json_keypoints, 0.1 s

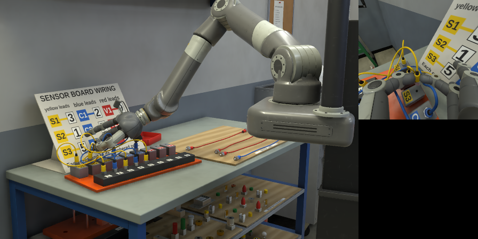R 710 70 96, 69 53 -49, 61 -79 0, 7, tips 0 -18 158, 30 94 177, 0 12 160, -30 94 176. Base. Camera -159 1385 506, 38 -90 -20, -92 -39 1
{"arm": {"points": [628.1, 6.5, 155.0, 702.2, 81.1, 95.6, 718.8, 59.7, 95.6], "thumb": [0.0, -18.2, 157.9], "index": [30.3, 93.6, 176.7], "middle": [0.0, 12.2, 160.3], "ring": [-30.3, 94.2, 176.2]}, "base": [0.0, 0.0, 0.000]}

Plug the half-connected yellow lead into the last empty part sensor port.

{"arm": {"points": [628.1, 6.9, 150.2, 704.5, 78.3, 90.5, 716.7, 62.4, 90.4], "thumb": [0.0, -12.9, 155.5], "index": [30.3, 93.6, 176.5], "middle": [0.0, 4.0, 156.0], "ring": [-30.3, 93.9, 177.1]}}
